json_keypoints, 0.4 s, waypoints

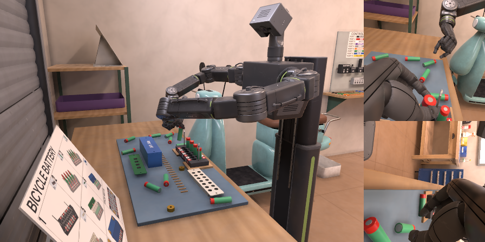R 422 -303 80, 52 41 -75, -62 79 1, 13, tips 13 21 104, 13 58 106, 5 37 62, -8 34 55, -18 33 50. L 473 -31 150, -69 -27 -68, -36 93 0, 6, tips 12 -26 104, 13 -51 106, 6 -38 52, -8 -34 48, -18 -34 44. Base. Camera 791 997 461, -29 -92 -26, -95 30 -1
{"right": {"points": [359.3, -352.1, 170.2, 431.9, -316.0, 80.2, 411.3, -289.7, 80.4], "thumb": [12.9, 21.0, 104.5], "index": [12.8, 57.5, 105.6], "middle": [5.1, 36.6, 62.3], "ring": [-8.3, 33.5, 55.4], "little": [-18.1, 32.6, 49.8]}, "left": {"points": [555.1, 0.5, 231.5, 467.9, -19.4, 150.4, 477.3, -43.5, 150.4], "thumb": [12.3, -26.1, 104.2], "index": [13.0, -51.0, 105.5], "middle": [5.7, -38.2, 52.4], "ring": [-8.4, -34.2, 48.0], "little": [-18.0, -33.8, 43.6]}, "base": [0.0, 0.0, 0.000]}

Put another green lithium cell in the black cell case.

{"right": {"points": [360.9, -389.8, 146.8, 431.5, -354.2, 55.0, 410.2, -328.0, 55.0], "thumb": [13.0, 20.8, 104.5], "index": [12.7, 57.4, 105.5], "middle": [5.5, 36.8, 62.6], "ring": [-8.4, 34.2, 55.2], "little": [-17.9, 32.3, 49.5]}, "left": {"points": [549.8, -32.3, 211.8, 448.7, -58.0, 151.6, 455.5, -76.8, 151.5], "thumb": [14.5, -44.3, 97.6], "index": [16.1, -32.8, 98.4], "middle": [5.7, -38.2, 52.3], "ring": [-8.5, -34.3, 47.9], "little": [-17.7, -33.8, 43.5]}, "base": [0.0, 0.1, 0.000]}
